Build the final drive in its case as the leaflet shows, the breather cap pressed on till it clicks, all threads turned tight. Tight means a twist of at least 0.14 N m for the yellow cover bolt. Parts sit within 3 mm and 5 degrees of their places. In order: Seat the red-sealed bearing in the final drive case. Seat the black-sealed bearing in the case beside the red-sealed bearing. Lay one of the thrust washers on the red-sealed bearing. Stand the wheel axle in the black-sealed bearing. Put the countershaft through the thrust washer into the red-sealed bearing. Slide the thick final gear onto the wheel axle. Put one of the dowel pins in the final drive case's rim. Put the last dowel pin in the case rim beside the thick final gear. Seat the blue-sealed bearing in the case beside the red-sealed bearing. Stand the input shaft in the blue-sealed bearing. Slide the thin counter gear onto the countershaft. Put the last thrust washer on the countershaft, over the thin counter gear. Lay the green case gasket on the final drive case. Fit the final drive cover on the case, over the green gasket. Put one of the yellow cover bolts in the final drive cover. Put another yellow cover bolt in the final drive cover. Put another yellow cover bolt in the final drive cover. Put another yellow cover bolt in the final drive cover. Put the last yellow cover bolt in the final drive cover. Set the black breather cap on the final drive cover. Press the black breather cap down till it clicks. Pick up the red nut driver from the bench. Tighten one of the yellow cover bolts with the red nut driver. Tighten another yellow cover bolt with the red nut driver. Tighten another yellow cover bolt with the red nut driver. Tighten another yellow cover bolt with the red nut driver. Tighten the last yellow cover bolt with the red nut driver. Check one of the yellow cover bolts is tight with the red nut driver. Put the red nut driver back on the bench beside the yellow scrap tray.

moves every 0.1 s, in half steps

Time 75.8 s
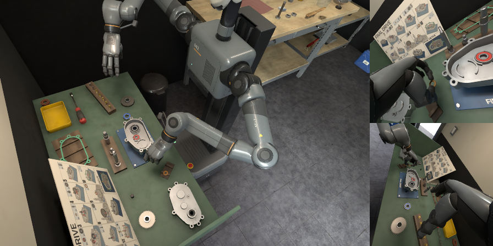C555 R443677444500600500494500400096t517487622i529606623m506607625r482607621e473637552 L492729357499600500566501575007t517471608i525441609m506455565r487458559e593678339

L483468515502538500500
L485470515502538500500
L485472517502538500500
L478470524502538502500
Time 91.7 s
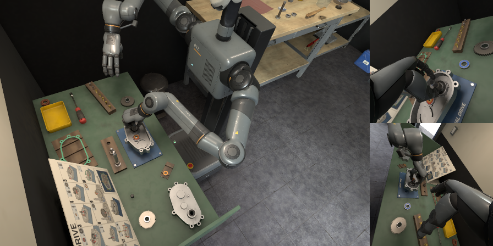C555 R443677444500600500494500400096t517487622i529606623m506607625r482607621e473637552 L465719394501600501600499502014t517475623i525432625m506456569r487460563e562678339

L500494500m500500505r500500503
L502488500m500500504r500500502
L502484500
L500480500
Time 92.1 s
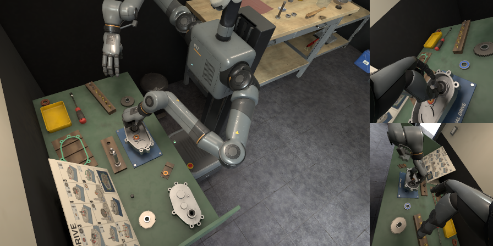C555 R443677444500600500494500400096t517487622i529606623m506607625r482607621e473637552 L465717394501600501600499502015t517476624i525432625m506456575r487460566e562678339

L500474500e496480496
L500470500
L500470500
L500470500
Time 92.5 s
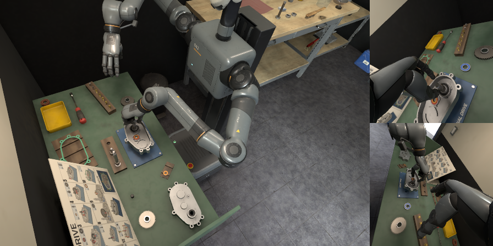C555 R443677444500600500494500400096t517487622i529606623m506607625r482607621e473637552 L465711393501600501600499502015t517476624i525432625m506456575r487460567e562674338

L500482500
hold
hold
R499508492 L492504493t500498500i500501500
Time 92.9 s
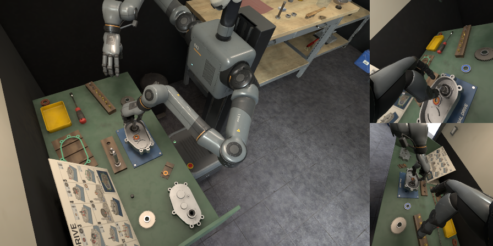C555 R443677444500600500494500400096t517487622i529606623m506607625r482607621e473637552 L465708393501600501600499502015t517476624i525432625m506456575r487460567e561673338

R499516482500502500500 L483508483500502500500t501496499i500503499m500500499
R498526472 L474514470500504500500t500498500i500501500m500501500
R497536464500502500500 L465520461t500496499i500503499m500500499
R495546454500504500500 L456526449500504502500t500491498i499507498m500500497r500500497
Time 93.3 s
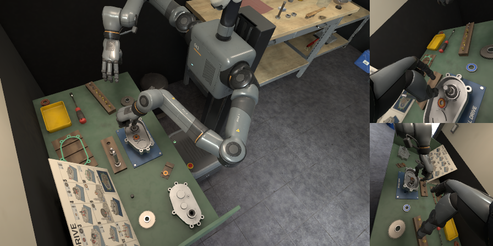C555 R443683439500600500492500400096t517487622i529606623m506607625r482607621e467643548 L460711388501600501600499500011t517473623i525434624m506457575r487460567e560673339

R494554445498504500500 L450528442500504502500t500501501i500499501m500499500r500500501
R493562439498504500500 L447530438500504500500t500499500i500501500m500500501r500499500
R493566435500506502500 L446530440498504502500t500506502i501495502r500500502
R495562437500506502500 L454526446498504502500
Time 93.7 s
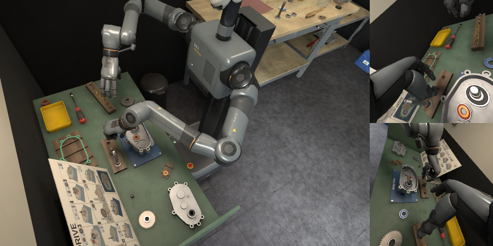C555 R441696426500600500489500401096t517487622i529606623m506607625r482607621e458654538 L448718374501600501600499496008t517471623i525436624m506456574r487459566e557675340

R496556444 L465520457500504502500
R496546452498504500500 L474514470t500501500
R497538462 L483510481
R498528472498502502500 L493504489
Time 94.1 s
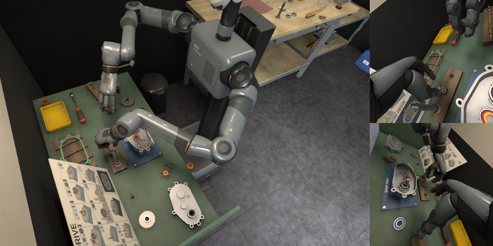C555 R441707415501600500486500401096t517487622i529606623m506607625r482607621e453663528 L442722367500600501600500494012t517474624i525433625m506456575r487460567e553676341

R499520482
R499508492
R500502498
hold
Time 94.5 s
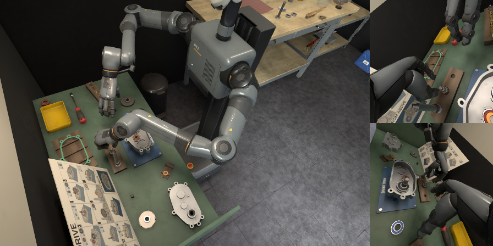C555 R441709412500600500486500401096t517487622i529606623m506607625r482607621e453665526 L442722367500600501600500495012t517474624i525433625m506456575r487460567e553676341

hold
L500512500
L500524500e496504502
L498530500500502500500
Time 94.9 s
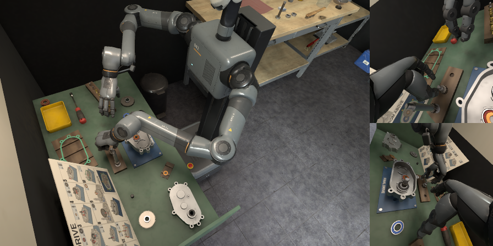C555 R441709412500600500486500401096t517487622i529606623m506607625r482607621e453665526 L442725367500600501600500494012t517474624i525433625m506456575r487460567e553676342

L498530500
L500528502
L502522502
L502518500
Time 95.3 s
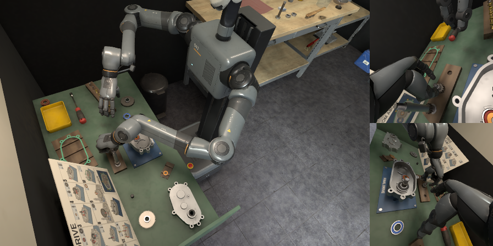C555 R440709412500600500486500401096t517487622i529606623m506607625r482607621e453665526 L442731367500600501600500494012t517474624i525433625m506456575r487460567e553679342

L500514500
hold
L500502500
Lt500496500i500504500
Lt500494500i500506500
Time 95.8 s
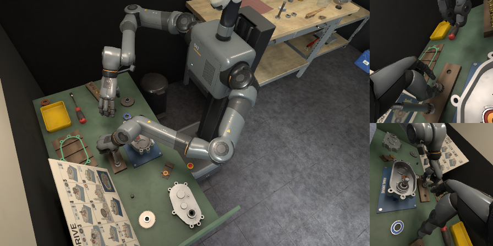C555 R440709412500600500486500401096t517487622i529606623m506607625r482607621e453665526 L442732367500600501600500494012t517473624i525434625m506456575r487460567e553680343

hold
Lt500495500i500506500
Lt500495500i500506500
Lt500495500i500506500
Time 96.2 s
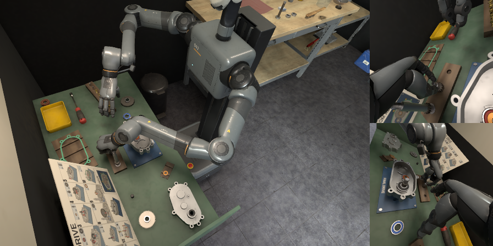C555 R440709412500600500486500401096t517487622i529606623m506607625r482607621e453665526 L442732367500600501600500494001t517467624i525441625m506456575r487460567e553680343

Li500507500
Lt500495498i499506498r500500499
Lt501490496i499510495m500500497r500500497
Lt502485495i499513493
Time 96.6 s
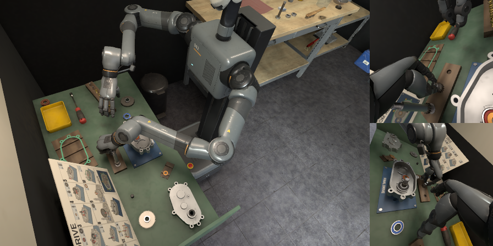C555 R441709412500600500486500401096t517487622i529606623m506607625r482607621e453665526 L442732367500600501600500494000t516466624i524444626m506456574r487460566e553680343

Lt503486495m500500497r500500497
L500494500i499513495m500500497r500500497
L500488500t504489497i499511496m500500497r500500497
L500482500t503493499i499508498m500500497r500500497
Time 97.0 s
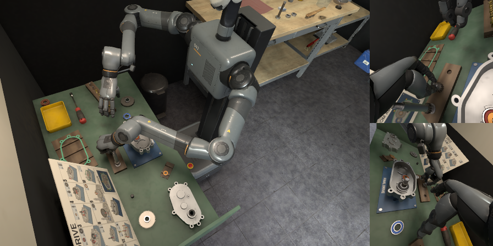C555 R440709412500600500486500401096t517487622i529606623m506607625r482607621e453665526 L442731367500600501600500494000t515464623i524443625m506456570r487460562e553679342

L500482500t503495499i499507498m500500497r500500497
L500478500m500500497
L500472500t503492498i499509497m500500497r500499498
L500470500t503491497i499510496
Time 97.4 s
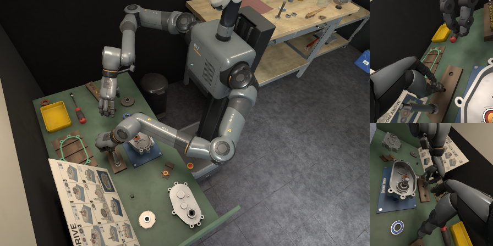C555 R440709412500600500486500401096t517487622i529606623m506607625r482607621e453665526 L442727367500600501600500494000t516465624i524443625m506456566r487460559e553677342

L502472502t503489497i499511496m500499498r500499498
L502480502t503488496i499512495m500499498r500499498
L500492500t504487496i499513495
Lt504486495i499514494r500499499
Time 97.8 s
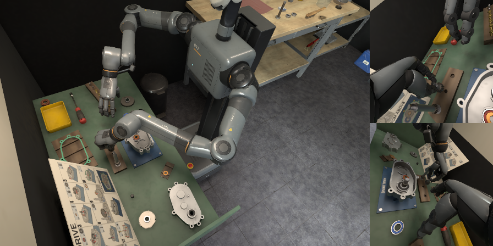C555 R441709412500600500486500401096t517487622i529606623m506607625r482607621e453665526 L442723367500600501600500494000t516465623i524444625m506455564r487458557e553676341

hold
L502496502
L506486504t504487496
L512474507500498500500
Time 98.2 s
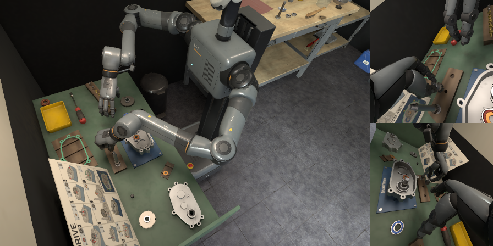C555 R440709412500600500486500401096t517487622i529606623m506607625r482607621e453665526 L442722367500600501600500494000t516464623i524444625m506455564r486458556e554675341

L519460509498496500500
L529446516
L539430521500496500500e523464484
L548426528500494500500
